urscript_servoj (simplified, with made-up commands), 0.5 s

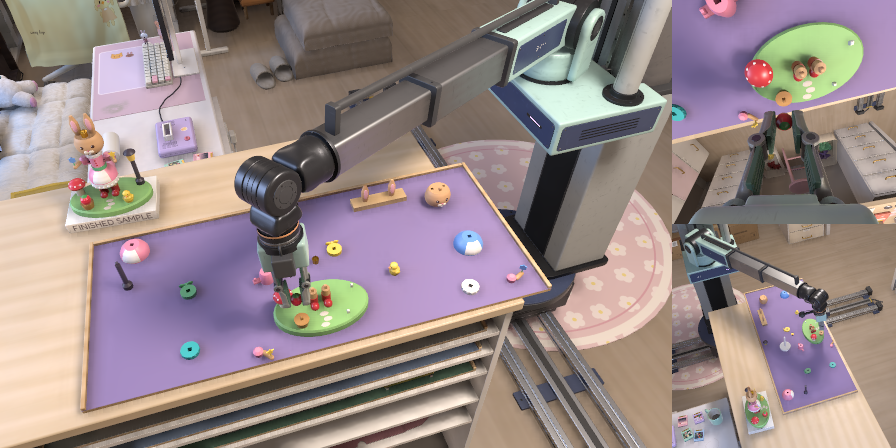R joints -31 96 223 223 6 -95 134, 812 486 944, -5 10 -99, -98 20 7, 19. Torso joints 591. Base. Camera 879 1042 1669, -17 -68 -71, -96 29 -4
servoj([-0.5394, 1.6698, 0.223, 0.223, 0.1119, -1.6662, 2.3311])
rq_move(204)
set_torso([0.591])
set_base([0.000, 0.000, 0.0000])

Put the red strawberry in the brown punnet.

servoj([-0.5622, 1.6284, 0.226, 0.226, 0.0396, -1.6753, 2.3314])
rq_move(255)
